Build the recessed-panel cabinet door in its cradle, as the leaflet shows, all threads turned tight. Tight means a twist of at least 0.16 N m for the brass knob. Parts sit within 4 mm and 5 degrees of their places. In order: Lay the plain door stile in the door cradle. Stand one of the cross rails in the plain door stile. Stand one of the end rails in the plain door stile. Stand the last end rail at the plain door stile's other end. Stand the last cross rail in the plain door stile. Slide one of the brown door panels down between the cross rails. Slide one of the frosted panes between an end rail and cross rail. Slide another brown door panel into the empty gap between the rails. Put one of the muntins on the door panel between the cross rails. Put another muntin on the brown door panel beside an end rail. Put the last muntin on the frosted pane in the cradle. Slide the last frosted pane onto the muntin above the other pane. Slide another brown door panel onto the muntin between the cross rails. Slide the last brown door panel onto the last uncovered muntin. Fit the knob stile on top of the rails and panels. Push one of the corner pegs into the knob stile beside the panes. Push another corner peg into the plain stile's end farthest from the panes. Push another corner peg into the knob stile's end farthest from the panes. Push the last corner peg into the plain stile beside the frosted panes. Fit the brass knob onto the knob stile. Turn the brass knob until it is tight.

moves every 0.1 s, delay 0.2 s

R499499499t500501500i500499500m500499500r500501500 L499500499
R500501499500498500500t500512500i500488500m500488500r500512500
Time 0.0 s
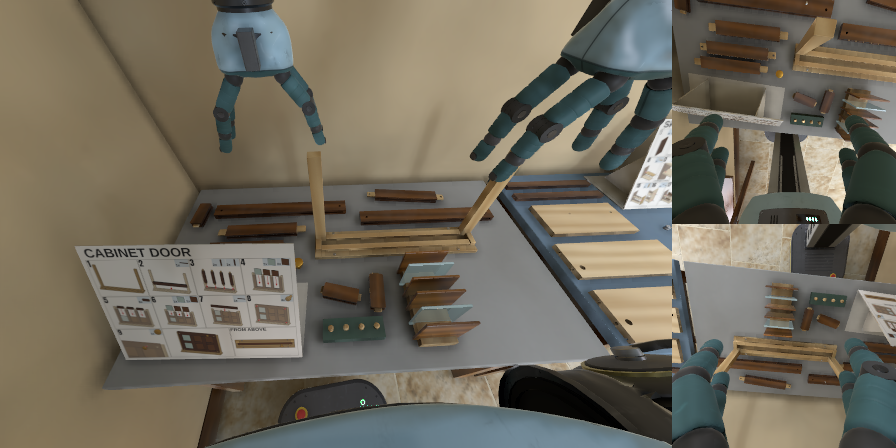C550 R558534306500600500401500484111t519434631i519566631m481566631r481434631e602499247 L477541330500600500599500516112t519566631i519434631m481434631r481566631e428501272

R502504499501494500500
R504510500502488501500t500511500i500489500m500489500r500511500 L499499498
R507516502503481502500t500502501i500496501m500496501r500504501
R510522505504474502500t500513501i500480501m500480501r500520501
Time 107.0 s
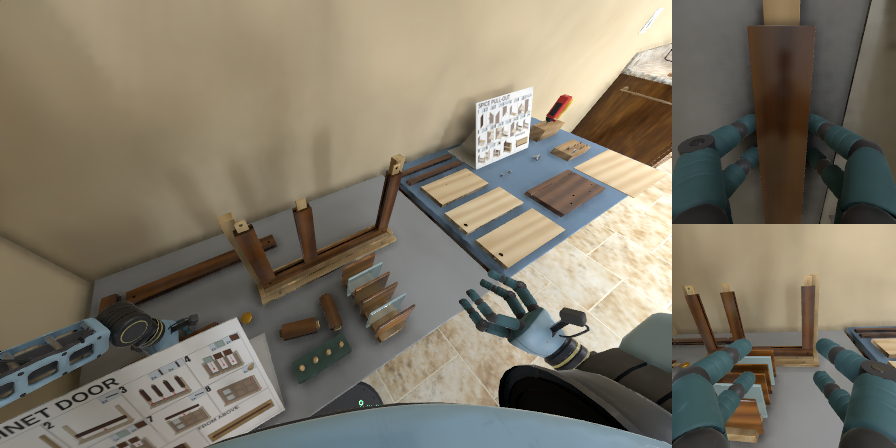C550 R575611300442510581581507558060t519462631i519538631m481538631r481462631e616533279 L394671285500600500548500412041t519527631i519469631m481470631r481529631e374567230

L500498499t500487497i500518495m500518495r500482495
L500494499t500477492i500534487m500534487r500467486
L500488500t500471487i500543478m500543478r500458477
L500478502500503501500i500542479m500542479r500459478
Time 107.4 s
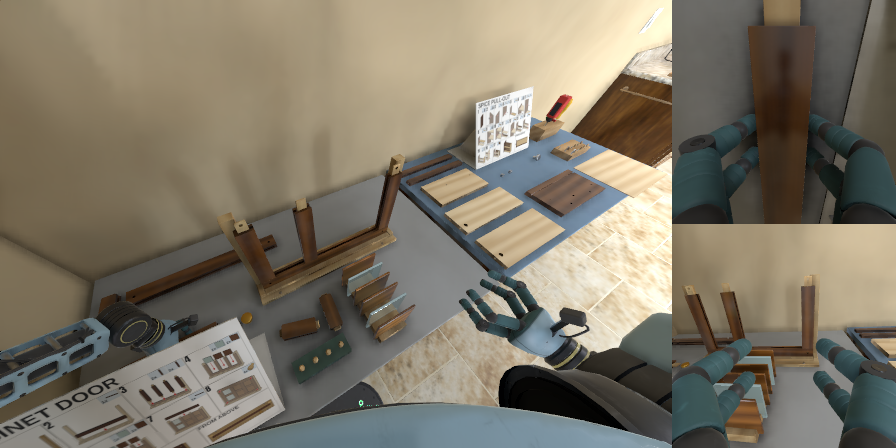C550 R575611300442510581581507558060t519462631i519538631m481538631r481462631e616533279 L394671284500600500548500412039t519526631i519470631m481471631r481527631e374567230

L501470505500507502500t499473489r500460479
L502462511500513504500
L504458516500520505500
L505458522500527507500
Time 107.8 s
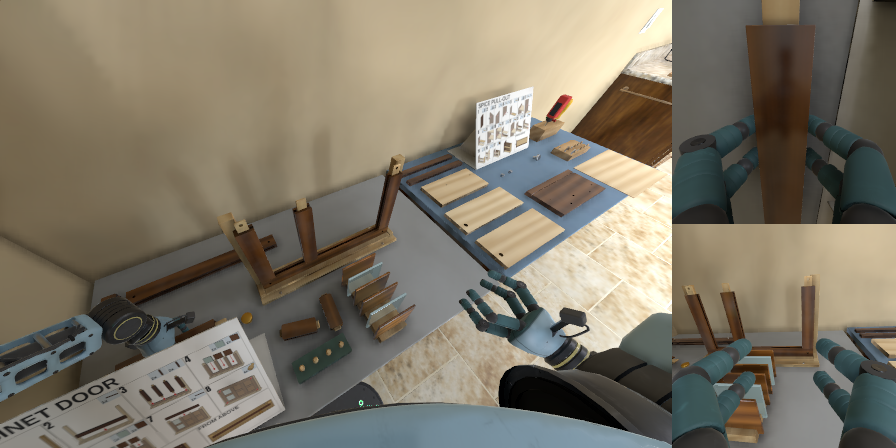C550 R575611300442510581581507558060t519462631i519538631m481538631r481462631e616533279 L394665285499600500546500411036t519524630i519472631m481472631r481525630e374564228

L505460526500532508500
L506461529499535510500
L506462530499536511500
L507462530499537511500
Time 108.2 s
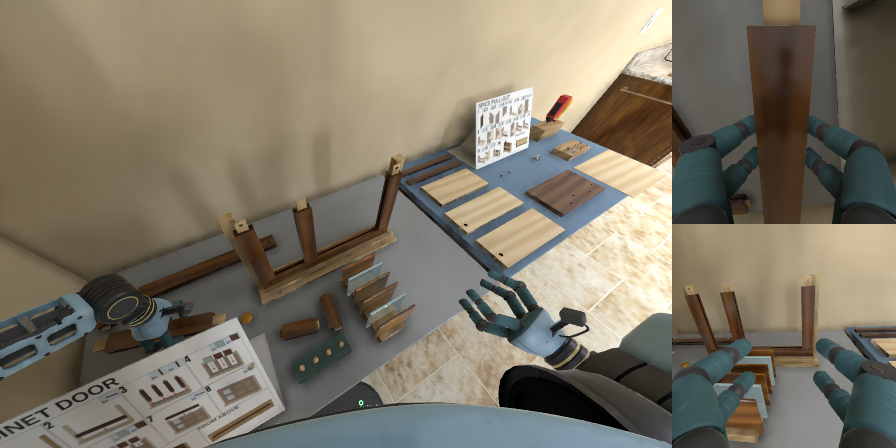C550 R575611300442510581581507558060t519462631i519538631m481538631r481462631e616533279 L396652292492600502519503402036t518524630i519472631m481472631r481524630e373561229

L507462530499537511500
L507462529498536512500
L507462529498536513500
L508462529498536513500
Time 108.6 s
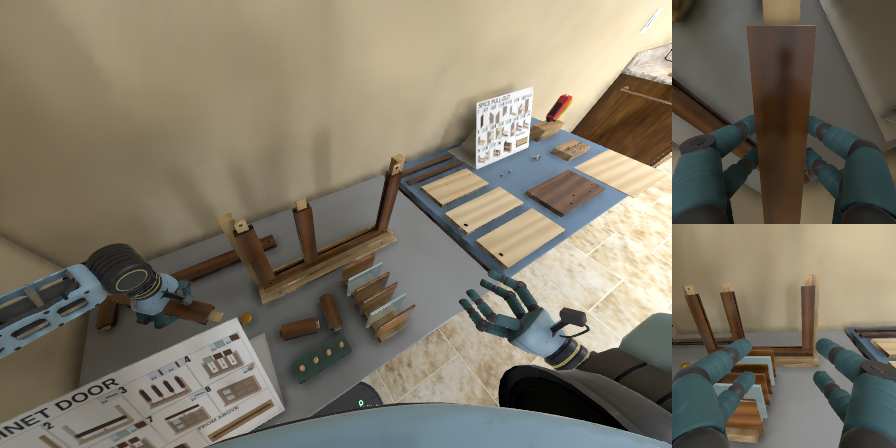C550 R575611300442510581581507558060t519462631i519538631m481538631r481462631e616533279 L397639303482598506475501403036t518524630i519472631m481472631r481524630e374563234

L508462529498535514500
L509461529498535514500
L509460529497535515500
L509460529497535516500
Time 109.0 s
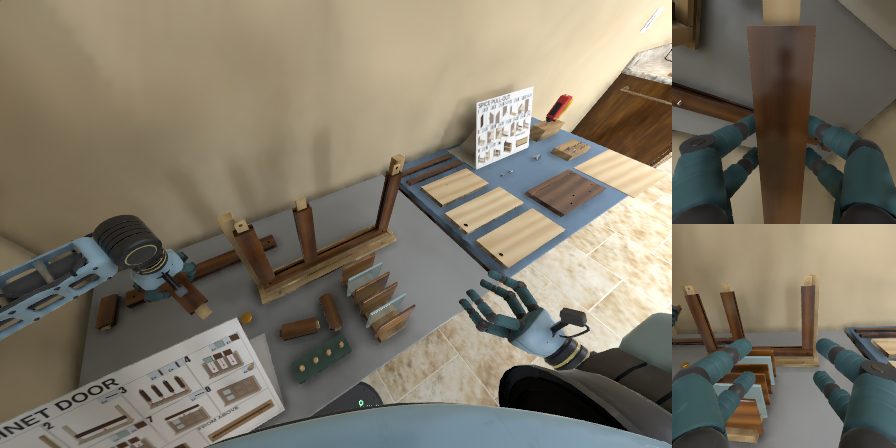C550 R575611300442510581581507558060t519462631i519538631m481538631r481462631e616533279 L400626313471595513438492422036t518524630i519472631m481472631r481524630e375564241

L509461529496534517500
L510461529496534517500
L510460529496533518500
L510460528496533518500
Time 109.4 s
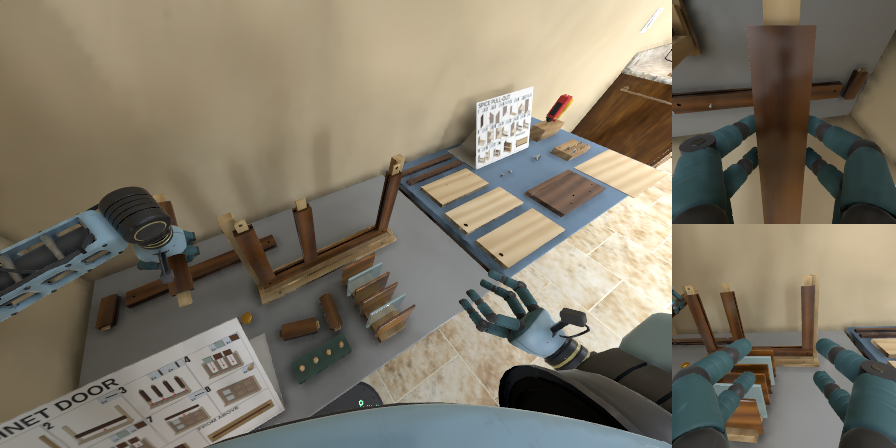C550 R575611300442510581581507558060t519462631i519538631m481538631r481462631e616533279 L402612324462590524414476454036t518524630i519472631m481472631r481524630e377564249

L511460528495533519500
L512460528495532520500
L512460528495532521500
L513459528494531522500e511483522
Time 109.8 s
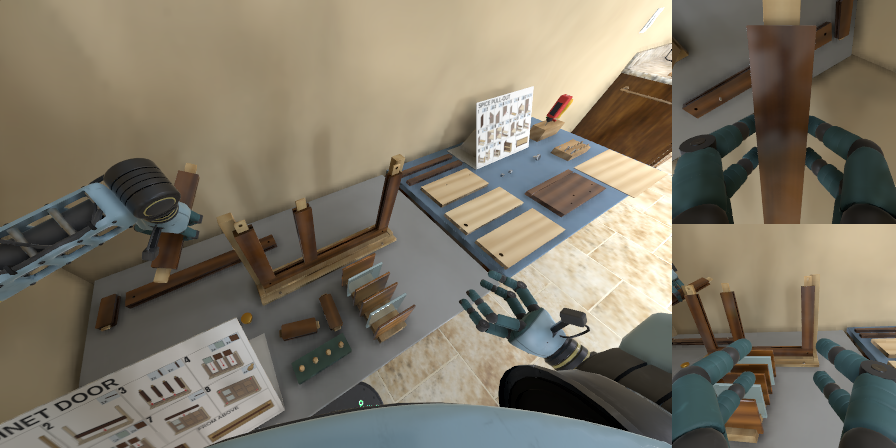C550 R575611300442510581581507558060t519462631i519538631m481538631r481462631e616533278 L406599334456583535411456491036t518524630i519472631m481472631r481524630e380562257

L513459527493530522500e511479521
L513462524494526521500e512481520
L512466520494522519500
L509474514496517515500
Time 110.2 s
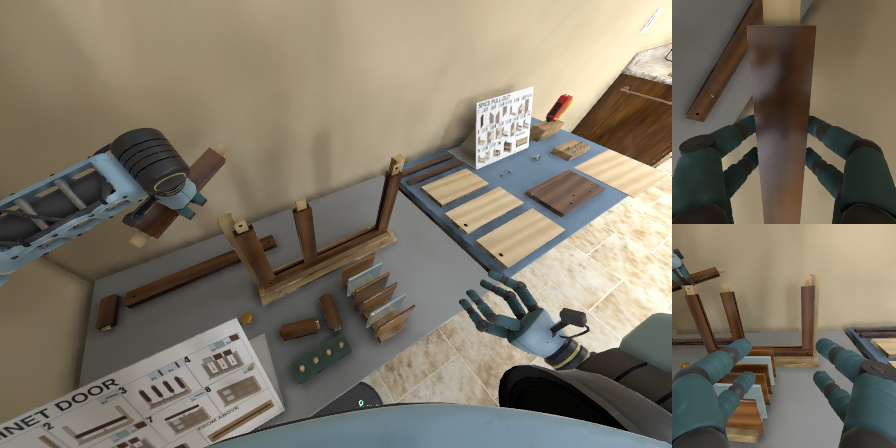C550 R575611300442509581581507558060t519462631i519538631m481538631r481462631e616533278 L410585344451574546428436526036t518524630i519472631m481472631r481524630e384556265

L506481509497512511500
L503489504
hold
hold
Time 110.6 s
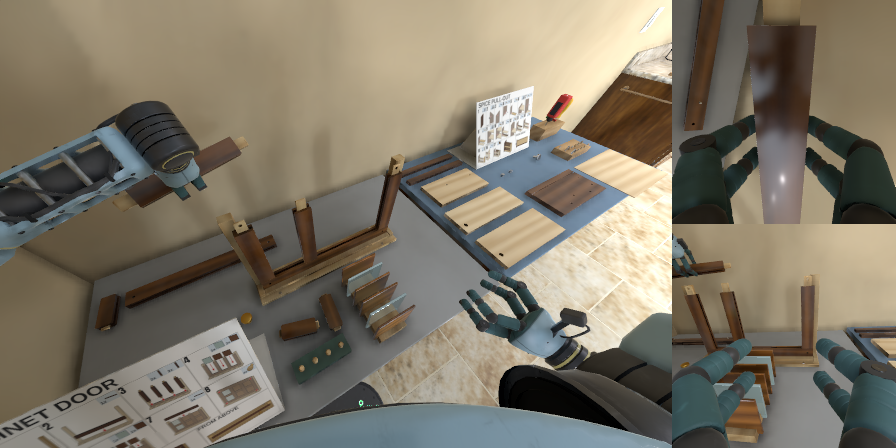C550 R575611300442510581581507558060t519462631i519538631m481538631r481462631e615533278 L413575351449568553449427545036t518524630i519472631m481472631r481524630e387552269

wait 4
L499500498
hold
hold
hold
B500499499
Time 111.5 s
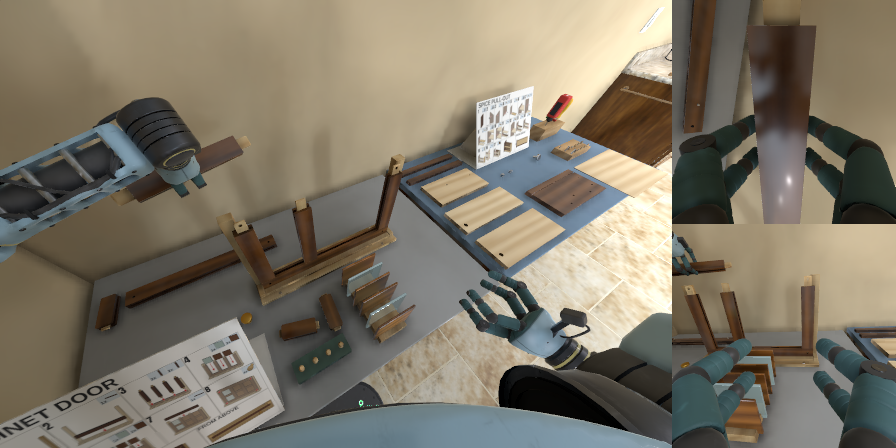C550 R575611300442510581581507558060t519462631i519538631m481538631r481462631e615533278 L413574351449567553452426546036t518524630i519472631m481472631r481524630e387551270

Lt501474489i499542479m499542478r499461479 B496496491
Li499542479m499542478r499461479 B490489476
Li499542479m499542478r499461479 B483481459
B478474445
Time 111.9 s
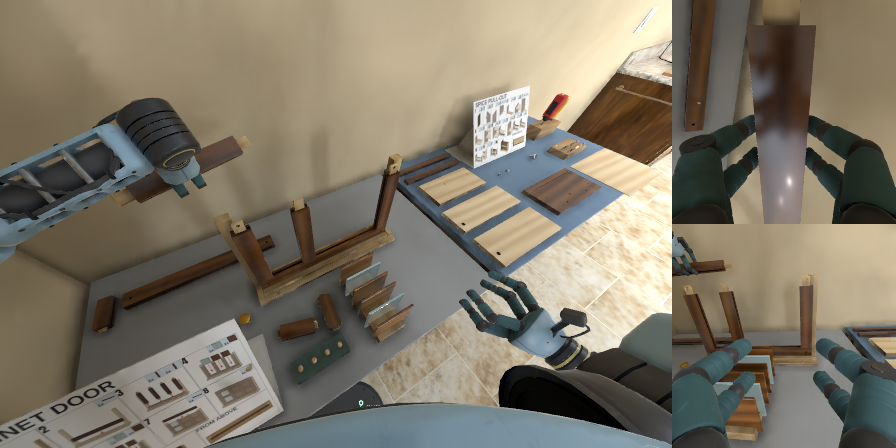C550 R575610300442510581581507558060t519462631i519538631m481538631r481462631e616533279 L414575351449567553451426546036t519524630i519472631m481472631r481524630e387551268

B474471436
B472469433
B473470435
B476474442
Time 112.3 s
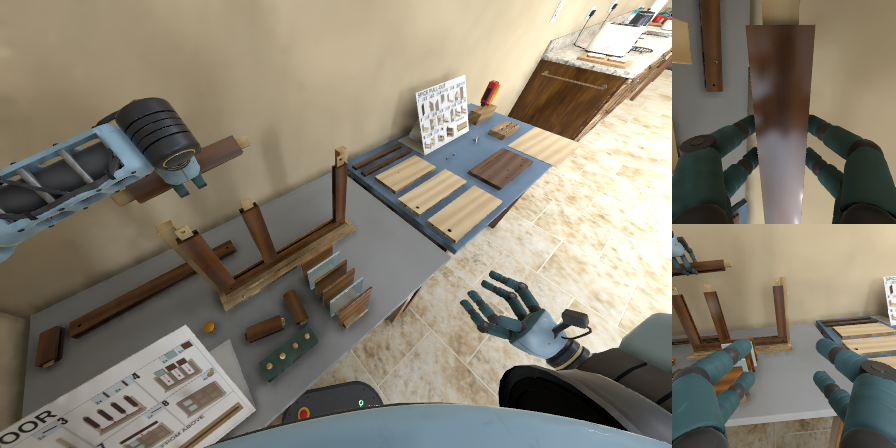C550 R575611299442509581581507558060t519462631i519538631m481538631r481462631e612533282 L414574351449567554452426546036t519524630i519472631m481472631r481525630e383551267

B481480453
B488486469
B495493486
hold
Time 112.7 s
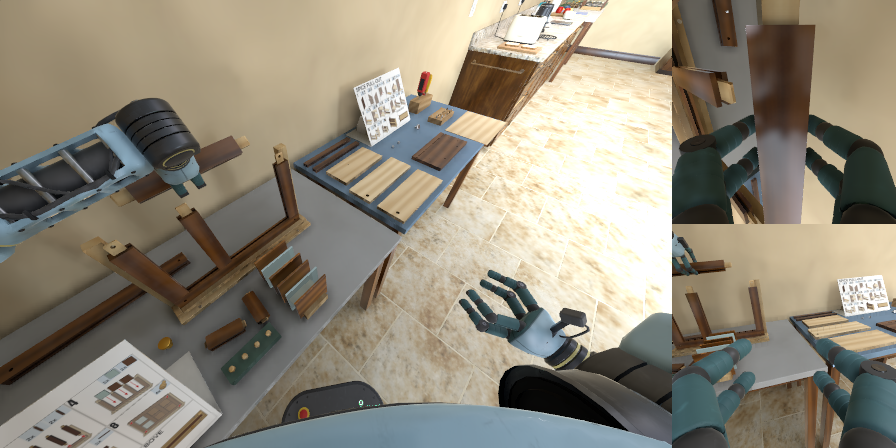C550 R574611300442509581581507558060t519462631i519538631m481538631r481462631e612533281 L413574351448567554452426546036t519524630i519472631m481472631r481525630e384551269

hold
hold
hold
hold
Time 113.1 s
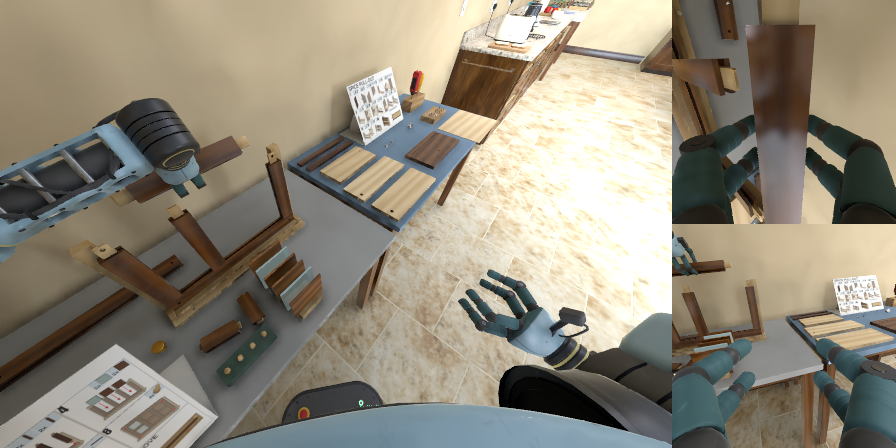C550 R575611300442510581581507558060t519462631i519538631m481538631r481462631e616533278 L413575351449567553451426546036t519524630i519472631m481472631r481525630e388551269

hold
hold
hold
hold
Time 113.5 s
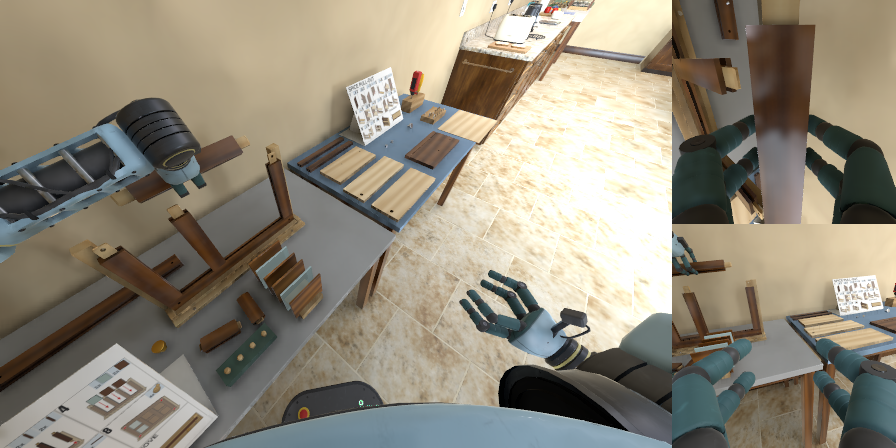C550 R575611300442509581581507558060t519462631i519538631m481538631r481462631e615533279 L413574351448567554452426546036t519524630i519472631m481472631r481525630e387551270

hold
hold
L501502501499502503500
L503505504497504506500
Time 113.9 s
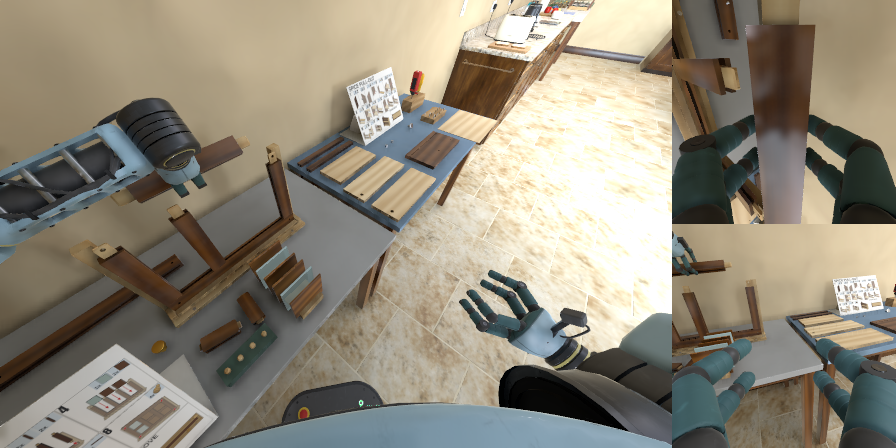C550 R575611300442510581581507558060t519462631i519538631m481538631r481462631e616533278 L413574351449567553451426546036t519524630i519472631m481472631r481525630e387551270

L506511508494507511500
L509516511492510516500
L513523514489514522500
L516527516487516527500
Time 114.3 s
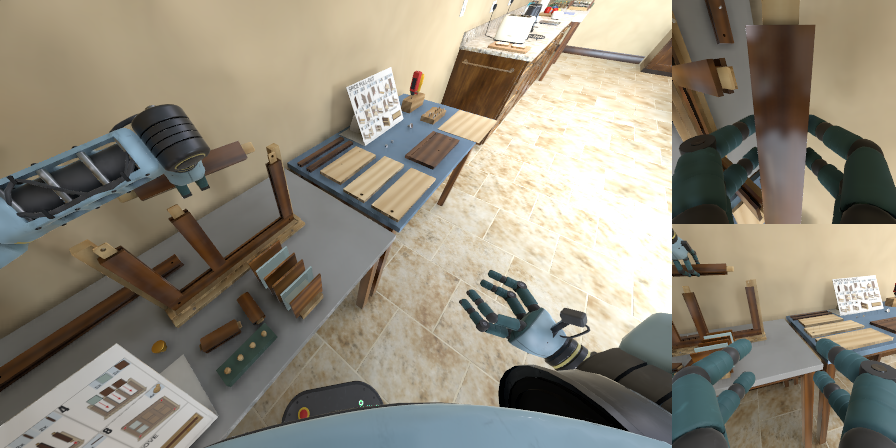C550 R575611300442510581581507558060t519462631i519538631m481538631r481462631e616533278 L415577353446565553460424552036t519524630i519472631m481472631r481525630e388551272

L518530515486517529500
L518531514486517530500
L518532512486516531500
L517531511486515532500
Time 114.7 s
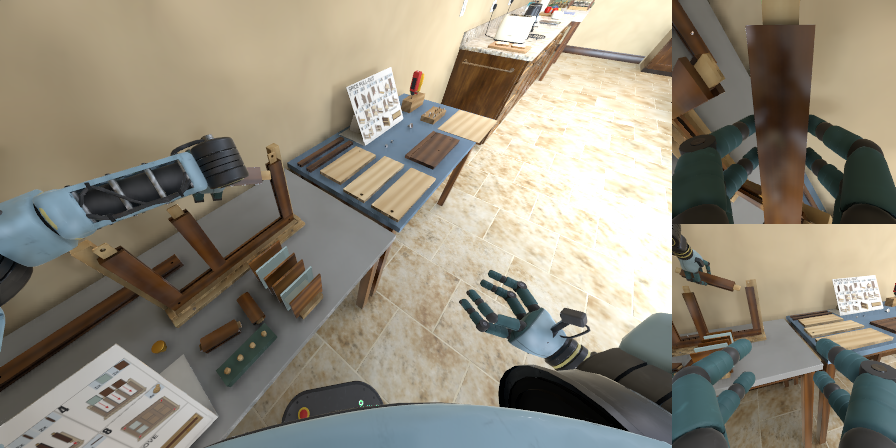C550 R575611300442510581581507558060t519462631i519538631m481538631r481462631e615533278 L420586359437555554495427568036t519524630i519472631m481472631r481525630e395553278

L517531510486514532500
L518530508486514532500
L518529505487513533500
L518528502488511533500
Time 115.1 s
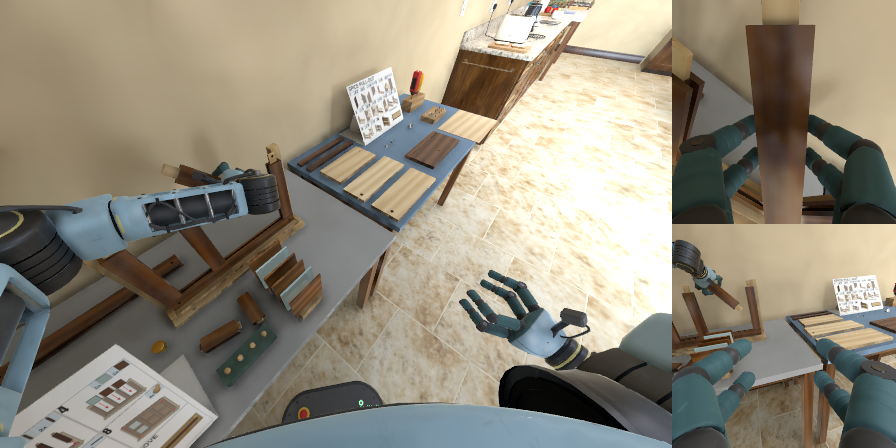C550 R575611300442510581581507558060t519462631i519538631m481538631r481462631e615533278 L425597363429539558532445577036t519524630i519472631m481472631r481525630e404555285

L518526498489509534500
L517523495490507533500
L512520495492505529500
L505518498494503524500
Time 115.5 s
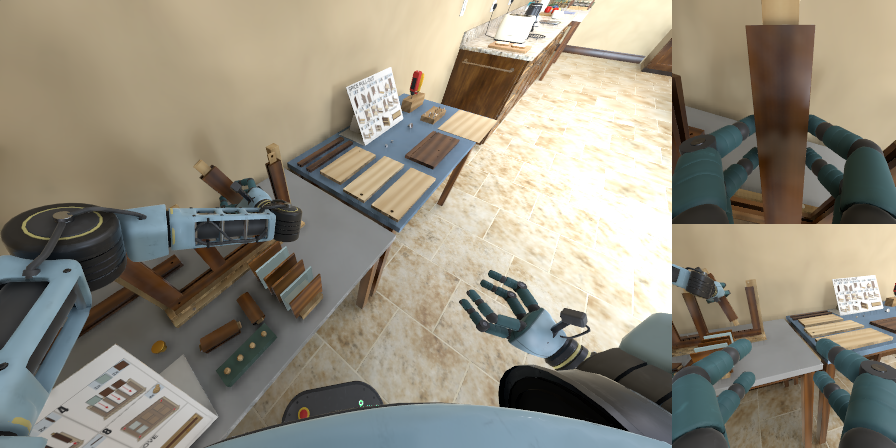C550 R575611300442510581581507558060t519462631i519538631m481538631r481462631e615533278 L431606365425519563558475577036t519524630i519472631m481472631r481525630e416559290

L496514503497501517500
L491511507498501511500
L488507508
L489505507
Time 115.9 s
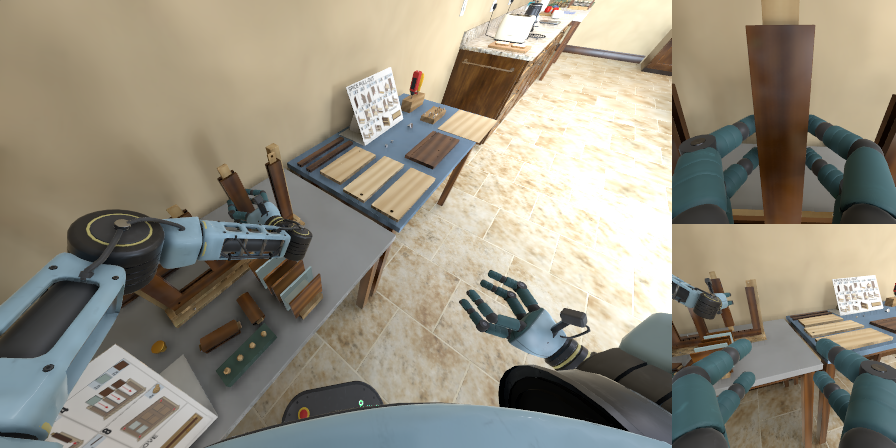C550 R575611300442510581581507558060t519462631i519538631m481538631r481462631e615533278 L433611365424502565565497576036t519524630i519472631m481472631r481525630e425564292

L493502504500500500500
hold
hold
L499499499
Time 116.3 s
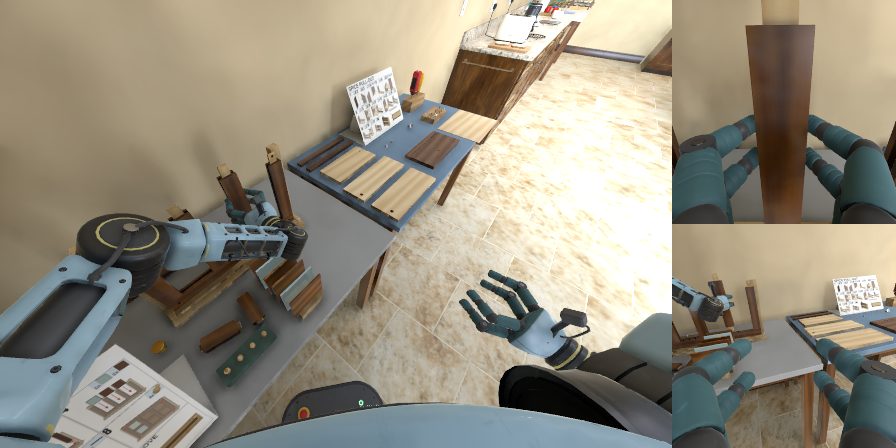C550 R575611300442510581581507558060t519462631i519538631m481538631r481462631e615533278 L430613367424500565565500576036t519524630i519472631m481472631r481525630e426566292

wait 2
Lt499475490r500461480
L499499499
L498499500500499500500
L496500502499498500500
L496501502
L497503501
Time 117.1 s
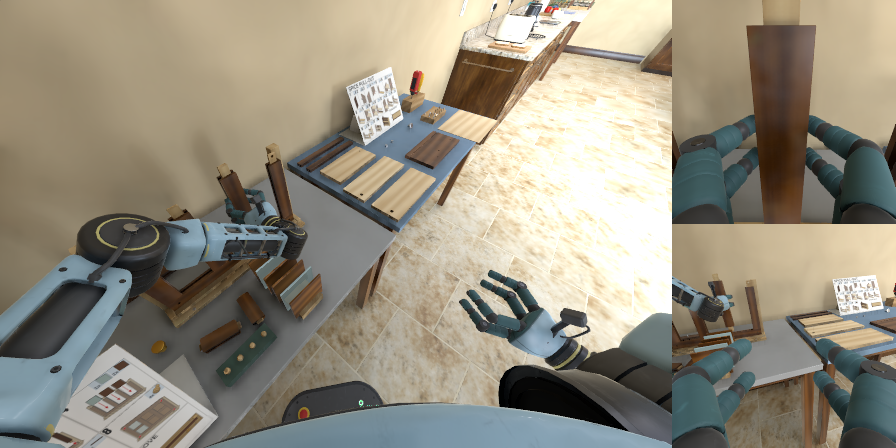C550 R575611300442510581581507558060t519462631i519538631m481538631r481462631e615533278 L430613368424500565565500576036t519524630i519472631m481472631r481525631e426566292

L498505500
L499506499
L499507499
L500507498
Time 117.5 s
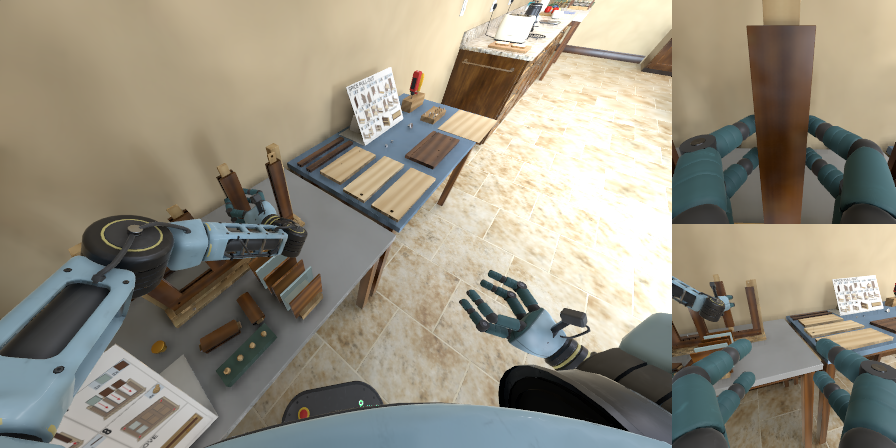C550 R575611300442510581581507558060t519462631i519538631m481538631r481462631e615533278 L429614369423501563563501577036t519524630i519472631m481472631r481524631e427567292

L499507499
L499506499
L499507499
L499506498
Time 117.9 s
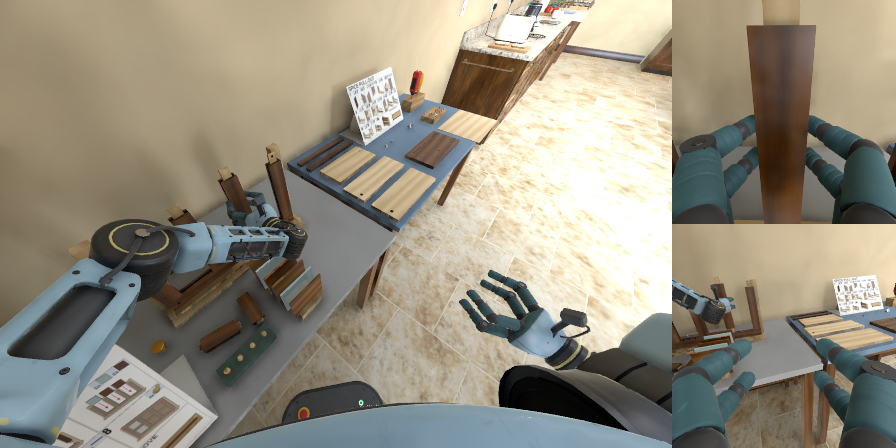C550 R575611300442510581581507558060t519462631i519538631m481538631r481462631e615533278 L429617369423501563563501577036t519524630i519472631m481472631r481524631e428569292

L499506498
L499506498
L499507499
L500507499
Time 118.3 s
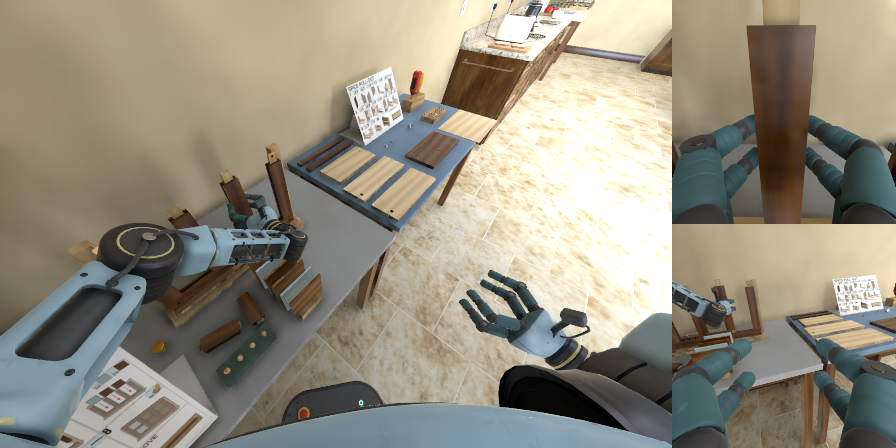C550 R575611300442510581581507558060t519462631i519538631m481538631r481462631e615533278 L429619369423501564564501577036t519524630i519472631m481472631r481524631e429571292

L500507499
L500506499
L499506499
L499506498
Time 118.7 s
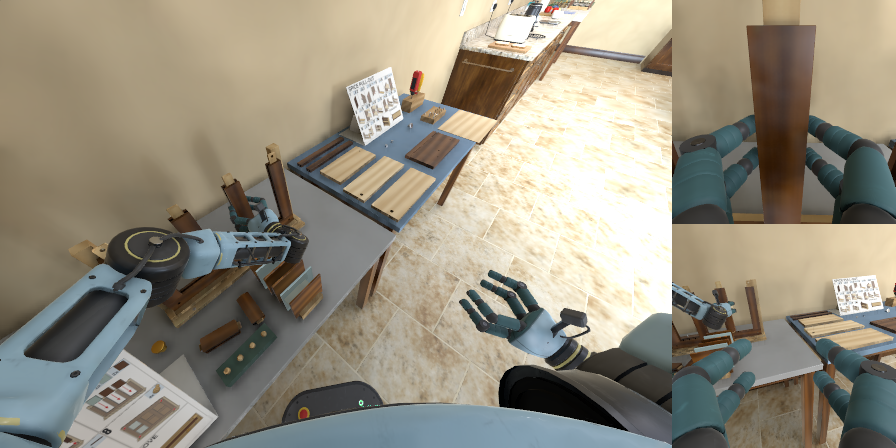C550 R575611300442510581581507558060t519462631i519538631m481538631r481462631e615533278 L429622369423501563563501577036t519524630i519472631m481472631r481524631e430573291

L499507498
L499508498
L499499499
hold
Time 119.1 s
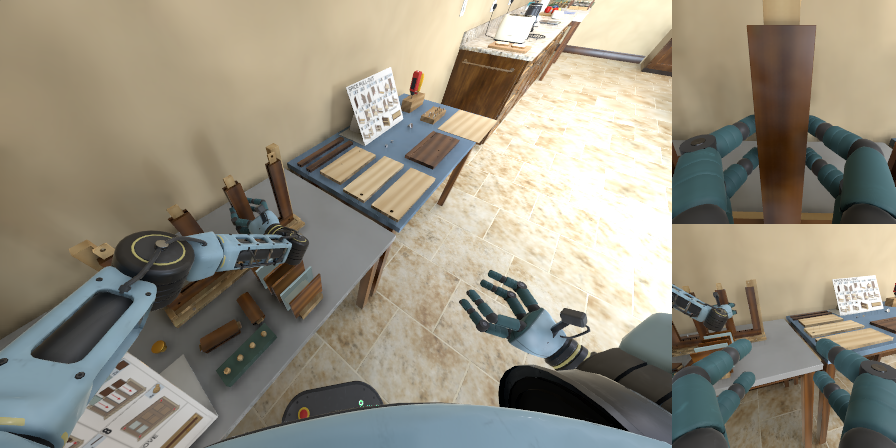C550 R575611300442509581581507558060t519462631i519538631m481538631r481462631e615533279 L429624369423500564564501577036t519524630i519472631m481472631r481524630e431574291

hold
hold
hold
hold
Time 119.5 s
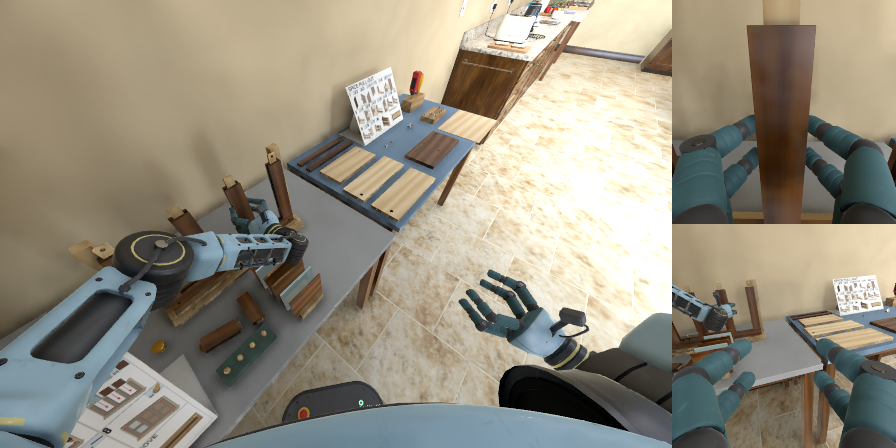C550 R575611300442510581581507558060t519462631i519538631m481538631r481462631e615533278 L429624369423501564564501577036t519524630i519472631m481472631r481524630e431574291

Lt500480493i499533486m499534485r499470487
Lt500493498i500512497m500512497r500489497
Lt500501500i500499500m500499500r500501500
Lt500503500i500497500m500497500r500503500
Lt500504500i500495500m500495500r500504500
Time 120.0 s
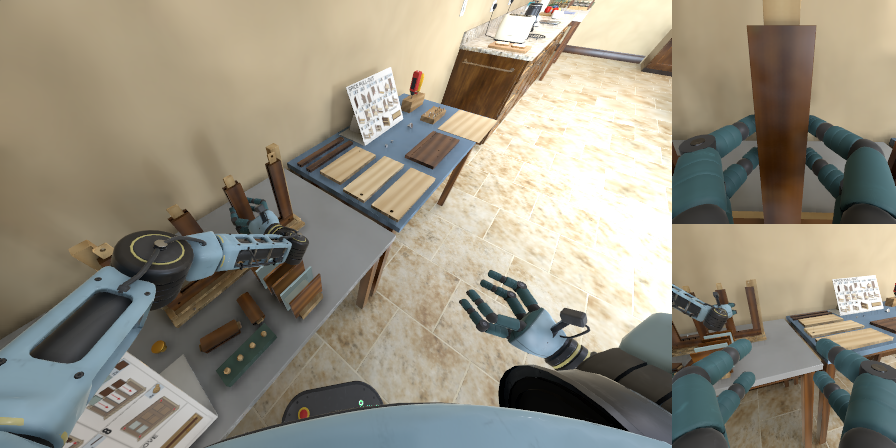C550 R575611300442510581581507558060t519462631i519538631m481538631r481462631e615533278 L429624369423501564564501577038t519525630i519471631m481471631r481526631e431574291

Lt500512500i500490500m500490500r500512500
Lt500511501
Lt500508501i500496500m500495500r500508500
Lm500499500
